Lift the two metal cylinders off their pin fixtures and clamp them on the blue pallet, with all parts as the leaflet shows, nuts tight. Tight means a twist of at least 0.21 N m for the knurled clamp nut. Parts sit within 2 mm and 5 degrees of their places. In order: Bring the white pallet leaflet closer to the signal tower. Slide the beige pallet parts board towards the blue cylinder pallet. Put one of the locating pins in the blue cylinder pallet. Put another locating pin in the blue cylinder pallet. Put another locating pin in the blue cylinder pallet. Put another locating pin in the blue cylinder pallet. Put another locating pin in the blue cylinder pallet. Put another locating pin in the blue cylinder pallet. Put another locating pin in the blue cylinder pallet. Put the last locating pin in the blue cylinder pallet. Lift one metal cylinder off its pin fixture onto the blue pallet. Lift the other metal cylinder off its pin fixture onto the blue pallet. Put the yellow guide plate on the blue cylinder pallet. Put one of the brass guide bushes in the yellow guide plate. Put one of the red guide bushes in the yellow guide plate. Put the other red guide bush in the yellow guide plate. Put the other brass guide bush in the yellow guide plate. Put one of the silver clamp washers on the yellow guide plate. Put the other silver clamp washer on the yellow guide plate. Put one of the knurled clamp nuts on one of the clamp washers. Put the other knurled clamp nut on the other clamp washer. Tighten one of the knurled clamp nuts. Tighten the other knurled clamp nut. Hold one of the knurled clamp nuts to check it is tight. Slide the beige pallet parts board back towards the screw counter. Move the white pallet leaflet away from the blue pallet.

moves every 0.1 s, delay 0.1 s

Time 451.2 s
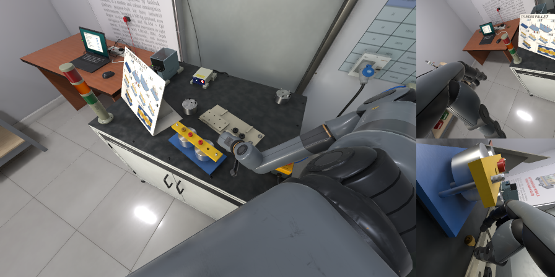C554 R528657358526582552422486561018t517522624i526570625m506544575r487540567e603564312 L372532270500600499547499412096t517513622i529394623m506393625r482393621e386544181 E472554

R500506498500498501500
R500506498499498501500
R500505498499498500500
R500505498500498500500
R500506499
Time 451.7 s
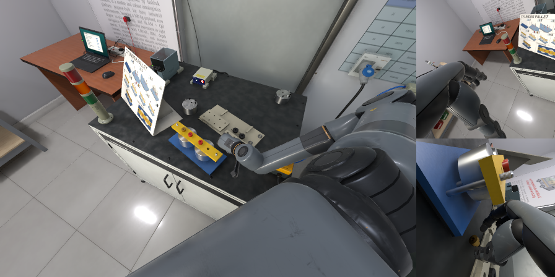C554 R528660357524582552421486560018t517522624i526570625m506544575r487540567e603565312 L372532270500600499547499412096t517513622i529394623m506393625r482393621e386544181 E472554

R500506500
R500505500
R501505500
R500505500
R500503500
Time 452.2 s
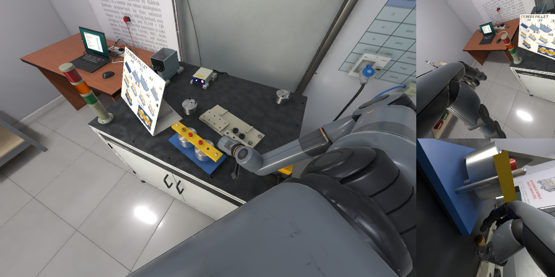C554 R528663357524582552420486558018t517522624i526570625m506544575r487540567e603567312 L372532270500600499547499412096t517513622i529394623m506393625r482393621e386544181 E472554

hold
R500500500
hold
Rt500504500i500497500
Rt500507500i500494500
hold
Rt500505500i500494500
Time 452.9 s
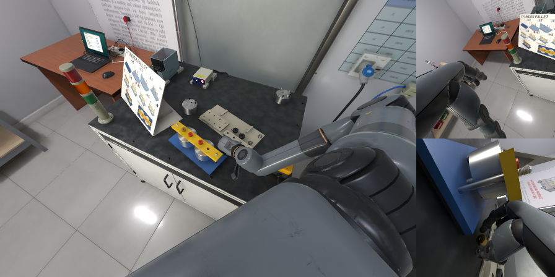C554 R528664357523582552420486558012t517527624i525566625m506544575r487540567e603568312 L372532270500600499547499412096t517513622i529394623m506393625r482393621e386544181 E472554

Rt500505500i500494500
Rt500505500i500494500
Rt500501500i500498500
Rt501504498i500495498
Rt501510497i499490496m500500497r500500497
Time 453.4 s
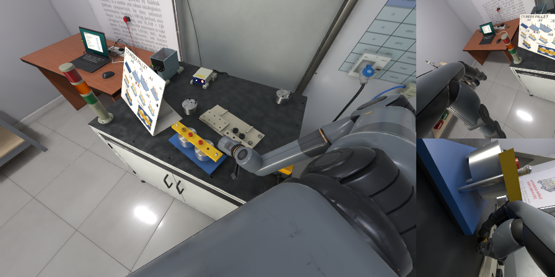C554 R528664357523582552420486558003t517532624i525560625m506544575r487540567e603568312 L372532270500600499547499412096t517513622i529394623m506393625r482393621e386544181 E472554

Rt501513496i499487495
Rt499501501i500499501m500500501r500500501
Rt499498502i500503503
Rt500499502i500502502
Rt500503501i500497501
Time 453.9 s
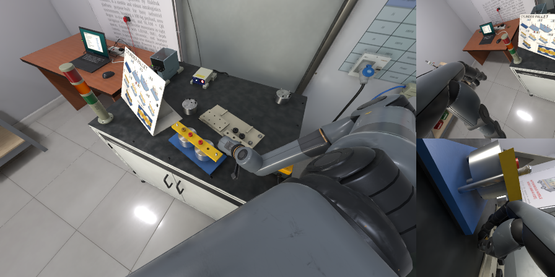C554 R528664357523582552420486558000t517538623i524554624m506544574r487540566e603568312 L372532270500600499547499412096t517513622i529394623m506393625r482393621e386544181 E472554

Rt500505500i499496500
Rt500504499i499496499
Rt501509497i499491496m500500498r500500498
Rt501509497i499490496m500500497r500500497
Rt501505499i500495499r500500497
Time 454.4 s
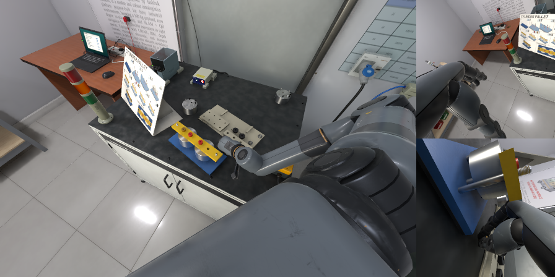C554 R528664357523582552420486558000t516541623i524551625m506544574r487540566e603568312 L372532270500600499547499412096t517513622i529394623m506393625r482393621e386544181 E472554

Rt501504499m500500497r500500497
Rm500500497r500500497
Rt501503499i500496499m500500497r500501498
Ri500497499m500500499r500501500
Rt501503499i500498499m500500501r500500501
Rt501503499m500500503r500500502
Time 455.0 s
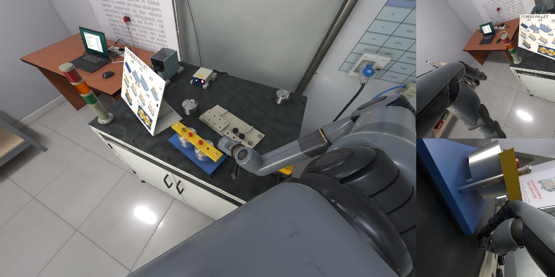C554 R528664357523582552420486558000t516540624i524550625m506544569r487541562e603568312 L372532270500600499547499412096t517513622i529394623m506393625r482393621e386544181 E472554

R500499500r500499502
Rm500500502r500500502
R500498500t501504499i500501500r500500502
Rt501503499m500500501
R500498500m500500501
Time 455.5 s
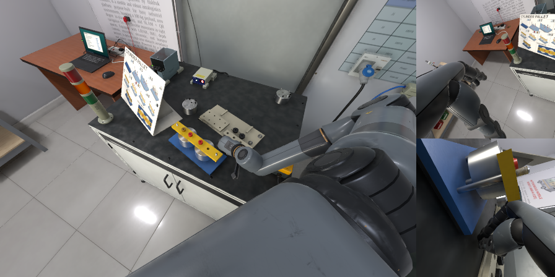C554 R528663357523582552420486558000t515539624i524549624m506544573r487541565e603567312 L372532270500600499547499412096t517513622i529394623m506393625r482393621e386544181 E472554

R500497500
R500496500t501504499
R500496500
R500497500
hold
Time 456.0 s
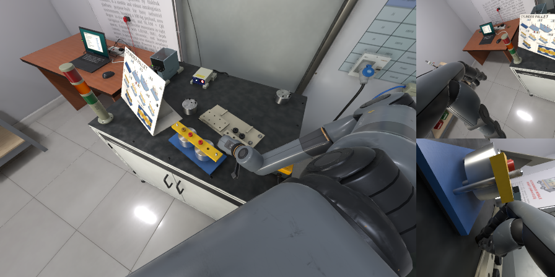C554 R528662357523582552420486558000t515539624i524549624m506544573r487541565e603566311 L372532270500600499547499412096t517513622i529394623m506393625r482393621e386544181 E472554

hold
hold
hold
Ri500502500
hold
hold
hold
hold
hold
Rt500503499
hold
hold
hold
hold
hold
hold
hold
hold
Rm500500499
Rr500500499
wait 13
Rt501504499
Rt501502499i500503501
Rt501494500i501511502m500500501r500500501
Rt501484500i502519502m500500502r500500502
Rt501481500i502521501
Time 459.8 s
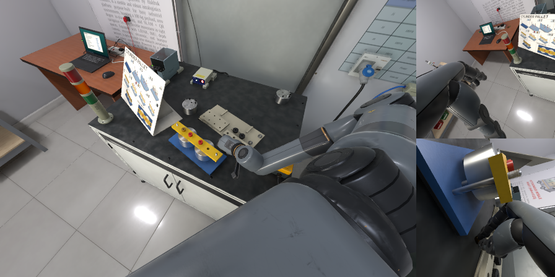C554 R528661357523582552420486558000t516537623i524553626m506544573r487541565e603566311 L372532270500600499547499412096t517513622i529394623m506393625r482393621e386544181 E472554

Rt500486500
Ri501508498m500500501
Rt500498500
Rt501500500
hold
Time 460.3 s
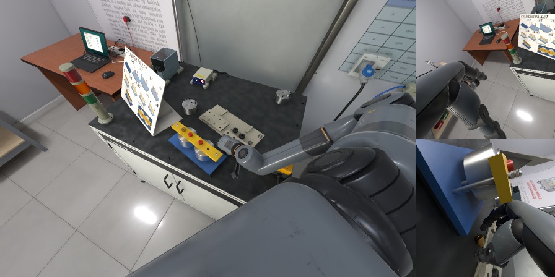C554 R528661357523582552420486558021t516520624i526572625m506544575r487541566e603566311 L372532270500600499547499412096t517513622i529394623m506393625r482393621e386544181 E472554

Rt501501500i500499500
hold
Rt500501500
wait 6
R500498502498507501500
R499497504497513502500
R498497505496515502500e493505506
R499499506496516502500
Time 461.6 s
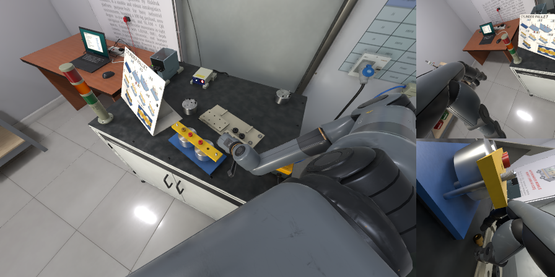C554 R528661358528584546428486568020t517521624i526571625m506544575r487541566e603567312 L372532270500600499547499412096t517513622i529394623m506393625r482393621e386544181 E472554

R499500506496516502500
R499500505497516503500
R499500505497516503500
R500500505497514502500
R500500503498509501500
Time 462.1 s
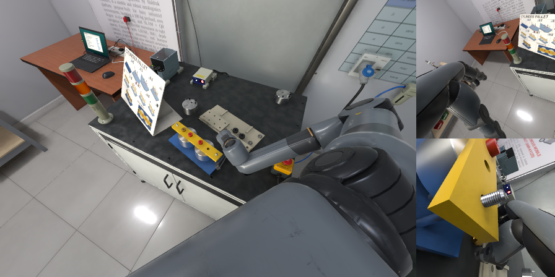C554 R528661360535589531452488587020t517521624i526571625m506544575r487541566e599572314 L372532270500600499547499412096t517513622i529394623m506393625r482393621e386544181 E472554

hold
hold
hold
R500500500501496500500
R500500500501492500500
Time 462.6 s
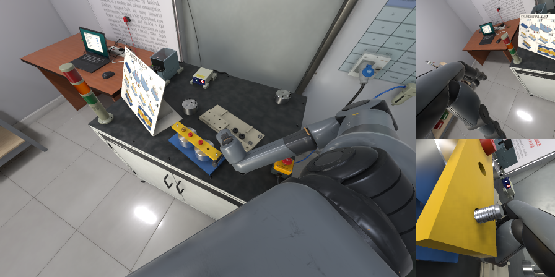C554 R528661360535589528456489589020t517521624i526571625m506544575r487541566e598573315 L372532270500600499547499412096t517513622i529394623m506393625r482393621e386544181 E472554

R501501499500490500500
R501501499500491501500
R501500500500494501500
hold
R500500500
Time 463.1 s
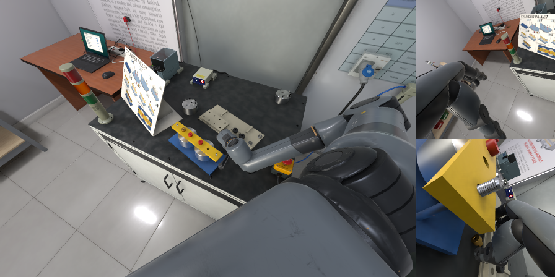C554 R528661360531589534444488582020t517521624i526571625m506544575r487541566e600570314 L372532270500600499547499412096t517513622i529394623m506393625r482393621e386544181 E472554

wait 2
R500501499
R500503499500500499500
R499504499
R499504500
R500504500
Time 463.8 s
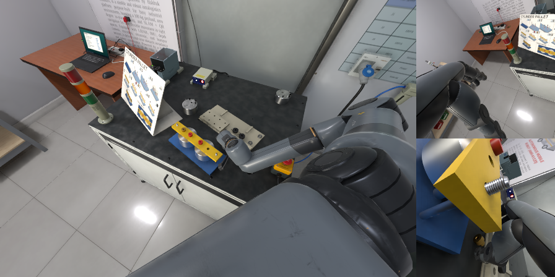C554 R528663360531589534444489582020t517521624i526571625m506544575r487541566e600571314 L372532270500600499547499412096t517513622i529394623m506393625r482393621e386544181 E472554

R500503500
R500502499
R500502499
hold
hold
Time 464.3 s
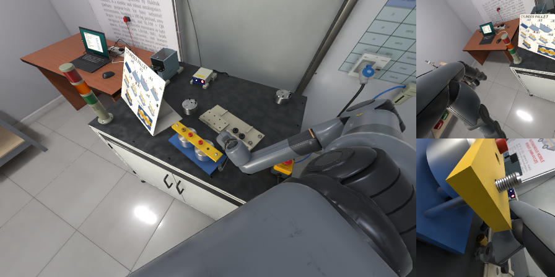C554 R528664360531589534444489582020t517521624i526571625m506544575r487541566e599572314 L372532270500600499547499412096t517513622i529394623m506393625r482393621e386544181 E472554

hold
R500500501t500505500i500495500e498496504
R501500502e498497503
Ri500495500
Rt500504500i500495500
Rt500504500i500495500
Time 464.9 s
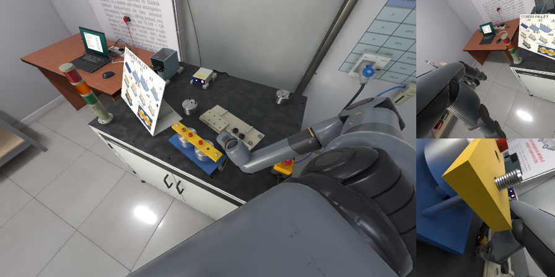C554 R528664360531589534444489582013t517526624i525566625m506544575r487541566e599571314 L372533270500600499547499412096t517513622i529394623m506393625r482393621e386544181 E472554

Rt500504500i500495500
Rt500504500i500495500
Rt500500499i500499500
Rt501505499i500495498m500500499
Rt501510497i499490496m500500497r500500497
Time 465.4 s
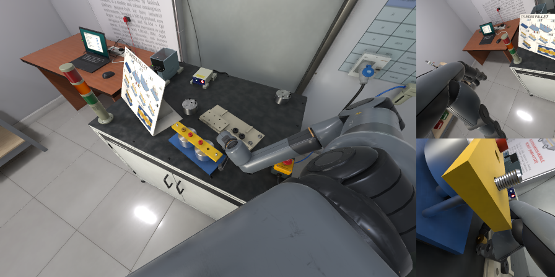C554 R528664361531589534444489582007t517529624i525562625m506544575r487541566e599571314 L372533270500600499547499412096t517513622i529394623m506393625r482393621e386544181 E472554

Rt502514496i499487495
Rm500500497r500500497
R500499500t503513496i499487495m500500497r500500497
Rm500500497r500500497
R500498500m500500497
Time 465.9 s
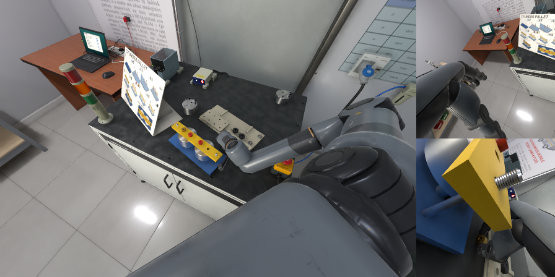C554 R528664360531589534444489582005t516531623i525560624m506544571r487541563e599571314 L372533270500600499547499412096t517513622i529394623m506393625r482393621e386544181 E472554

R500497500m500500497r500500497
R500497500
R500496500m500500497r500501497
R499496500
R499497500m500500497
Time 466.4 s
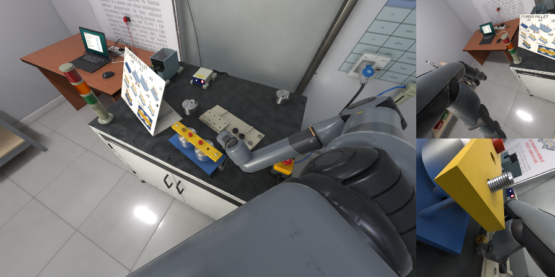C554 R528663361531589534444489582005t516531623i525560624m506544567r487541559e599570314 L372533270500600499547499412096t517513622i529394623m506393625r482393621e386544181 E472554

Rm500501498r500501499
hold
hold
R501494500
R501489500500501501500
